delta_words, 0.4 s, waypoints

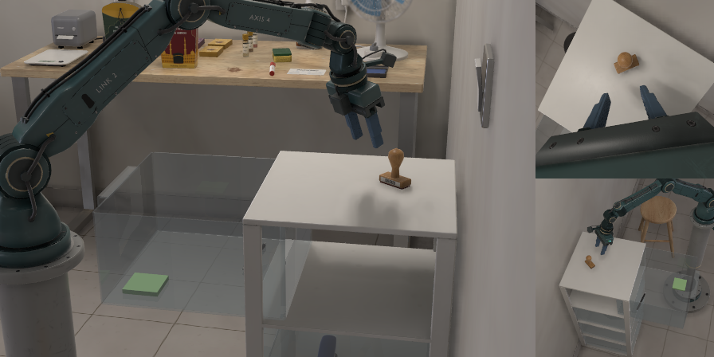R 187 521 1572, 29 94 19, 55 0 -84, 52. Camera 849, 0 36 93, 100 1 0

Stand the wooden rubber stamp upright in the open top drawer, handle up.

R right 48 down 4 away 20 cw 4 tipright 1
